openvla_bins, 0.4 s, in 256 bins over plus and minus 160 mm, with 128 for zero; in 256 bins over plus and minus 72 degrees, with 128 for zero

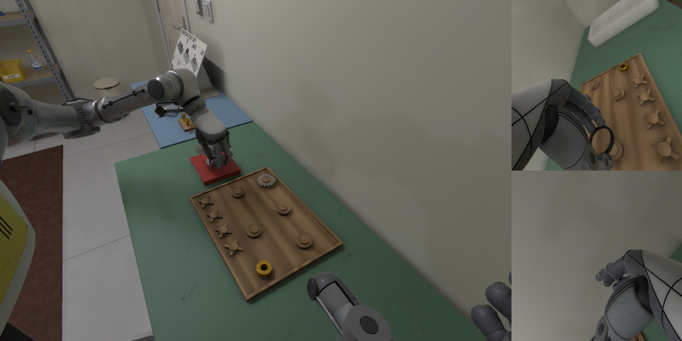R 97 66 145, -11 -61 78, 95 15 26, 104, tips 9 -10 133, 25 112 135, 7 113 135, -11 113 131. L -118 -33 822, 9 77 63, -75 -36 55, 37, tips 14 -22 134, 26 -76 135, 7 -76 136, -11 -44 67. Base. Camera 654, -3 -77 -64

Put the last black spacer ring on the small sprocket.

128 128 128 128 128 128 255 128 128 128 128 128 128 128 128 128 128 128 128 110 82 185 129 118 119 56 128 128 128 128 128 128 128 128 128 128 128 128 128 128 128
